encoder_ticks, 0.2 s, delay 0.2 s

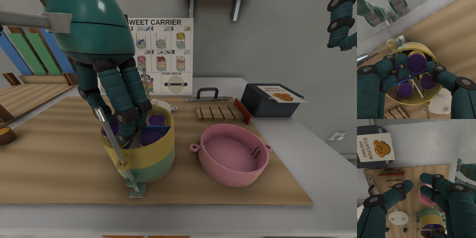R joints 95 78 -73 115 104 -89 -121, 404 -249 224, 1 0 -100, -100 2 -1, 10, tips 0 -14 146, 12 14 147, -12 13 147. L joints 93 50 -81 121 -85 83 148, 331 91 116, -8 5 -100, 52 85 -1, 24, tips 0 22 145, 12 -21 146, -12 -17 146. Torso joints 482. Base. Head 0 37. Camera 195 0 232, 80 0 -60, 0 -100 0
3134,2941,1216,3361,3233,1032,676,10,0,-14,146,12,14,147,-12,13,147,3109,2617,1127,3422,1081,2995,3729,24,0,22,145,12,-21,146,-12,-17,146,482,0,0,2048,2047,2471

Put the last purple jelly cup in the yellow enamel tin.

3134,2941,1216,3361,3233,1032,676,10,0,-14,146,12,13,147,-12,13,147,3110,2617,1127,3422,1080,2995,3729,30,0,26,146,12,-25,147,-12,-20,146,482,0,0,2048,2047,2471
